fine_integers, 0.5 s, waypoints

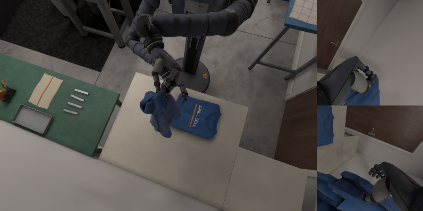R 589 53 1257, 91 25 -35, -26 97 0, 60, tips 15 9 124, 21 84 125, 4 84 125, -12 85 122, -27 87 109. L 690 37 1661, 96 9 -26, 9 -100 1, 0, tips 13 -34 122, 22 -47 124, 9 -50 127, -13 -48 122, -27 -49 109. Base. Camera 862 130 2196, -22 -16 -96, -35 93 -8
58916,5340,125708,-2506,19121,1798,5972,1533,940,12402,2093,8409,12491,414,8414,12534,-1238,8521,12161,-2740,8695,10925,69027,3728,166115,-24523,-1234,-18766,0,1270,-3427,12214,2151,-4661,12444,868,-5024,12733,-1286,-4826,12184,-2716,-4928,10933,0,0,0

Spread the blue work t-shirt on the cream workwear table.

62383,6270,125124,-2510,19116,1794,5991,1530,925,12374,2090,8403,12465,412,8351,12534,-1241,8503,12161,-2735,8680,10928,69003,3741,166147,-24520,-1248,-18773,0,1914,-6158,10989,1843,-2857,11529,483,-3724,11982,-1247,-4743,12198,-2752,-4985,10925,2,0,-3
